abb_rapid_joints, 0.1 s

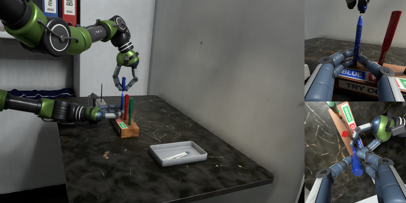R joints -49 52 49 -31 -86 -123, 565 255 918, -10 -4 -99, -97 21 9, 4, tips 0 -13 145, 12 12 147, -12 6 146. L joints 10 -17 92 111 -37 -26, 556 251 814, 97 26 0, 26 -97 -1, 4, tips 0 12 145, 12 -9 146, -12 -10 146. Torso joints 570. Base. Camera 347 -709 1161, 33 90 -29, 95 -31 9
T_ROB_R: MoveAbsJ [-48.6,52.5,49.4,-31.3,-86.1,-122.9], vmax, fine, tool0;
T_ROB_R: g_MoveTo 4.2;
T_ROB_R: Set_thumb [0.0,-12.6,145.2];
T_ROB_R: Set_index [11.5,11.5,146.7];
T_ROB_R: Set_middle [-11.5,6.0,145.5];
T_ROB_L: MoveAbsJ [9.5,-17.2,91.7,110.6,-37.4,-26.1], vmax, fine, tool0;
T_ROB_L: g_MoveTo 4.0;
T_ROB_L: Set_thumb [0.0,11.6,144.9];
T_ROB_L: Set_index [11.5,-9.4,146.3];
T_ROB_L: Set_middle [-11.5,-9.7,146.3];
Set_torso [570.3];
Set_base [0.0,0.0,0.0];

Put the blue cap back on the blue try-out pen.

T_ROB_R: MoveAbsJ [-48.6,52.0,49.8,-30.9,-85.7,-122.6], vmax, fine, tool0;
T_ROB_R: g_MoveTo 0.6;
T_ROB_R: Set_thumb [0.0,-11.5,144.3];
T_ROB_R: Set_index [11.5,7.9,145.5];
T_ROB_R: Set_middle [-11.5,5.8,145.5];
T_ROB_L: MoveAbsJ [9.6,-17.1,90.8,111.9,-37.8,-27.0], vmax, fine, tool0;
T_ROB_L: g_MoveTo 0.0;
T_ROB_L: Set_thumb [0.0,-2.0,139.3];
T_ROB_L: Set_index [11.5,3.7,140.6];
T_ROB_L: Set_middle [-11.5,2.9,141.1];
Set_base [0.0,-0.1,0.0];
